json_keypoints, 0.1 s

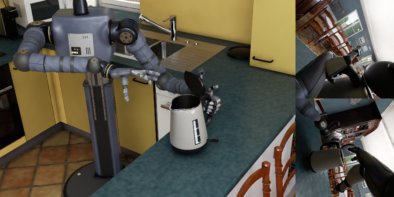R 466 331 242, 55 52 -65, -26 85 45, 96, tips 15 -12 123, 26 133 108, 4 153 102, -13 107 122, -28 104 102. L 496 611 190, 95 -26 14, -28 -96 9, 0, tips 95 -63 79, 19 -33 78, 6 -33 73, -9 -31 67, -11 -22 78. Camera 1983 594 1040, -87 -13 -48, -12 99 -6
{"right": {"points": [399.3, 268.5, 320.0, 480.7, 281.3, 215.2, 450.4, 380.1, 267.9], "thumb": [15.2, -12.4, 122.9], "index": [25.7, 132.9, 108.2], "middle": [4.5, 153.4, 101.7], "ring": [-12.5, 106.7, 121.6], "little": [-28.2, 104.4, 102.2]}, "left": {"points": [381.5, 643.0, 172.4, 493.2, 601.9, 190.7, 498.8, 621.0, 188.8], "thumb": [94.6, -62.5, 78.8], "index": [19.4, -32.5, 77.5], "middle": [5.5, -33.1, 73.3], "ring": [-9.4, -30.8, 67.2], "little": [-10.8, -22.3, 78.4]}}

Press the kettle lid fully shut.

{"right": {"points": [399.2, 265.8, 319.9, 480.7, 278.8, 215.2, 450.3, 377.4, 268.1], "thumb": [14.9, -12.0, 123.1], "index": [26.3, 136.7, 104.5]}, "left": {"points": [399.2, 590.9, 172.9, 513.7, 559.3, 192.8, 517.7, 578.8, 190.3], "thumb": [94.6, -62.7, 78.7], "index": [19.7, -32.7, 74.9], "middle": [6.7, -34.1, 68.0], "ring": [-9.3, -32.4, 63.4], "little": [-9.3, -21.7, 76.1]}}
